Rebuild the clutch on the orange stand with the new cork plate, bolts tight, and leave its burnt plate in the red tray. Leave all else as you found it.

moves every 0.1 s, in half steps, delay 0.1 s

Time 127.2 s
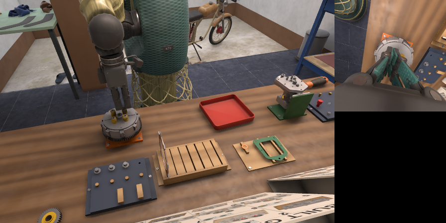C541 R461605384499600500529500404001e418484476

R500500500499430499500
R500500500501410499500e421534477
R500500500501396499500
R500500500500388497500e412548472
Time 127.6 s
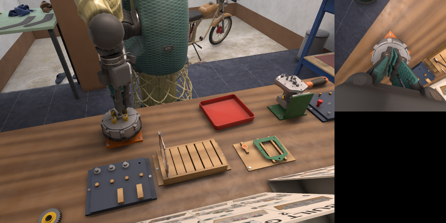C541 R461605384499600500572500431000e405489473

R501500501500386497500e414554470
R501500501500388500500
R501500501500388500500e432556472
R501500501501388499500
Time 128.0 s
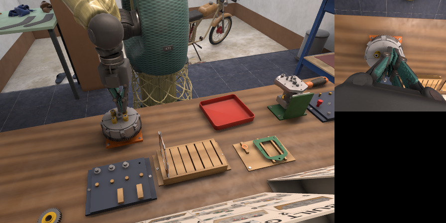C541 R461605384500600500600500508000e389499467

R500500500500388497500
R500500500499386499500e451556476
R501500501500386500500
R500500500500388500500e460552477
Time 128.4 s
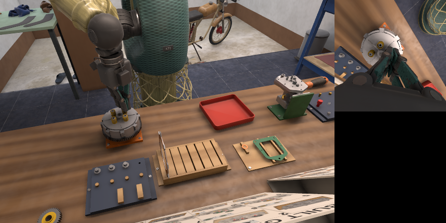C541 R461605384500600500560500580000e377511462

R500500500500388497500
R500500500500390497500
R501500501500392500500e475542483
R503500500500392500500
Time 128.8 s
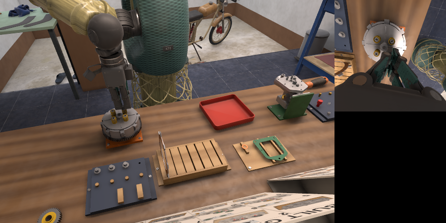C541 R461605384500600500480500598000e369521458

R500500500500392497500
R500500500500394497500e479538487
R501500501499394499500
R500500500500402500500e486532489
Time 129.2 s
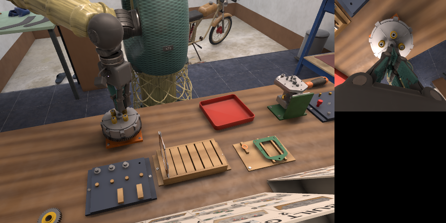C541 R461605384500600500415500553000e365529454

R501500501500416500500
R500500500500434500500
R500500500500452500500
R500500500500472500500
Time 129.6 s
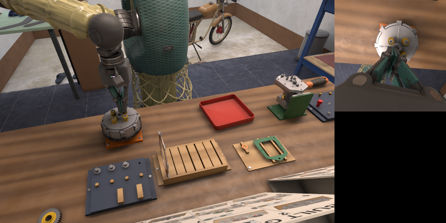C541 R461605384500600500400500492000e363534452

R500500500500488500510
R500500500500498500509
hold
hold
